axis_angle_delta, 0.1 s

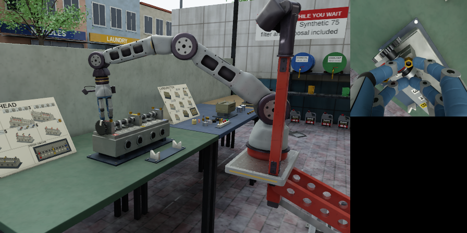R 945 277 198, -5 -6 -100, 81 -58 0, 10, tips 18 -13 147, 18 14 146, -18 7 144, -18 -7 144. Base. Camera 56 1088 441, 53 -83 -20, -84 -54 2

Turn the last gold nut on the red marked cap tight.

position: 0.8 -0.3 0.0; rotation: 0.00 0.00 1.00 30.1; gripper: 1.1; thumb: 0.0 -0.1 0.0; index: 0.0 0.0 0.0; middle: 0.0 0.1 0.0; ring: 0.0 -0.1 0.0
base: 0.0 0.0 0.0
